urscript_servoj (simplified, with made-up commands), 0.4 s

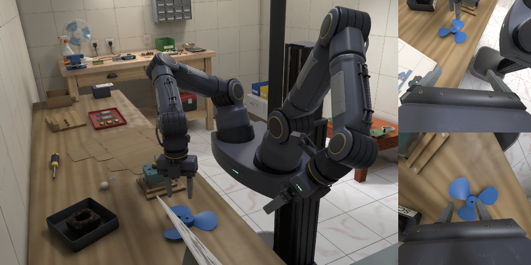R joints -23 69 40 74 -54 73 21, 429 162 89, 0 0 -100, -81 59 0, 52. L joints 91 10 31 103 15 77 -137, 262 431 176, 23 -60 -76, -94 -35 0, 110. Torso joints 501. Base. Camera 713 983 640, -37 -85 -38, -91 42 -5
right: servoj([-0.3944, 1.2119, 0.6934, 1.2894, -0.9451, 1.2722, 0.3667])
right: rq_move(135)
left: servoj([1.5926, 0.1826, 0.5393, 1.8038, 0.2690, 1.3481, -2.3976])
left: rq_move(0)
set_torso([0.501])
set_base([0.000, 0.000, 0.0000])

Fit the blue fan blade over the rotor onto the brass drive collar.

right: servoj([-0.4612, 1.3393, 0.6687, 1.1762, -0.9793, 1.2380, 0.3549])
left: servoj([1.5925, 0.1824, 0.5394, 1.8055, 0.2692, 1.3472, -2.3980])
set_base([0.000, 0.000, -0.0004])
